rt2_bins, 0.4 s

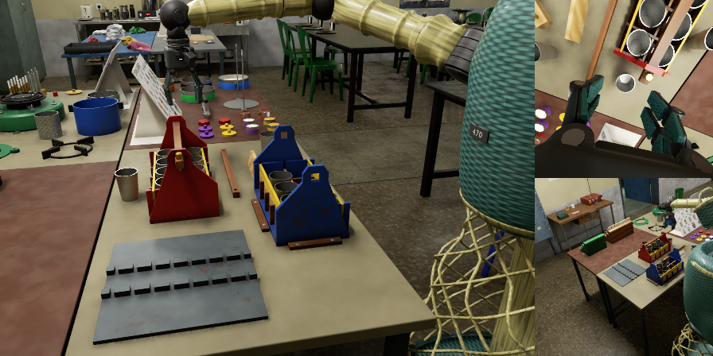R 802 -540 1024, -1 0 -100, 99 13 -1, 72. Base. Camera 808 785 1337, -17 -90 -41, -98 20 -1

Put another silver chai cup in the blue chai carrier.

0 134 118 64 128 127 131 90 128 128 128
